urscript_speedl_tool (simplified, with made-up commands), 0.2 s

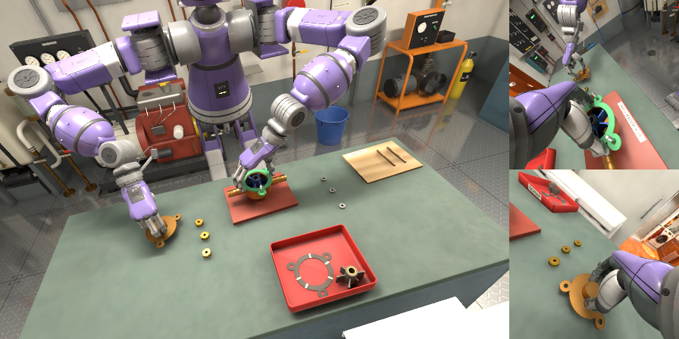R -338 564 442, 0 100 1, 44 0 -90, 30, tips 15 24 124, 24 69 125, 6 70 125, -10 43 56. L -57 520 552, 0 100 1, 94 -1 33, 85, tips 14 2 124, 21 -98 125, 4 -99 125, -12 -96 122. Base. Camera 607, -8 66 75, 99 12 0

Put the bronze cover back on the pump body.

right: speedl(in_tool([-0.001, 0.001, -0.005, 0.00, 0.00, 0.02]), a=5)
right: rq_move(214)
right: set_thumb([0.000, 0.000, 0.000])
right: set_index([0.000, 0.000, 0.000])
right: set_middle([0.000, 0.000, 0.000])
right: set_ring([0.000, 0.000, 0.000])
left: speedl(in_tool([-0.001, 0.000, -0.005, 0.00, 0.00, 0.00]), a=5)
left: rq_move(23)
left: set_thumb([0.000, 0.006, 0.000])
left: set_index([0.001, -0.016, 0.001])
left: set_middle([0.000, -0.016, 0.000])
left: set_ring([-0.001, -0.012, -0.001])
set_base([0.000, 0.000, 0.00])
